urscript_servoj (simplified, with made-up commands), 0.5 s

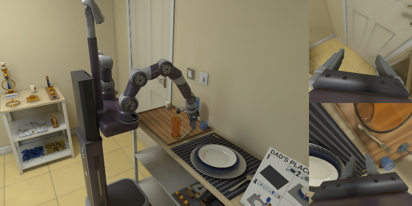R joints 17 24 36 87 11 22 -3, 483 -296 912, 20 2 -98, 39 91 10, 30. L joints 91 -6 79 95 -66 -54 -165, 220 527 946, 73 45 -51, 55 -84 3, 94. Torso joints 723. Base. Camera -440 -1309 1674, 48 78 -40, 85 -52 0
right: servoj([0.2881, 0.4172, 0.6338, 1.5204, 0.2002, 0.3926, -0.0528])
right: rq_move(173)
left: servoj([1.5865, -0.1038, 1.3757, 1.6578, -1.1548, -0.9367, -2.8763])
left: rq_move(0)
set_torso([0.723])
set_base([0.000, 0.000, 0.0000])

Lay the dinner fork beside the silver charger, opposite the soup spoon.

right: servoj([0.2367, 0.4984, 0.5437, 1.4927, 0.1719, 0.4954, 0.7249])
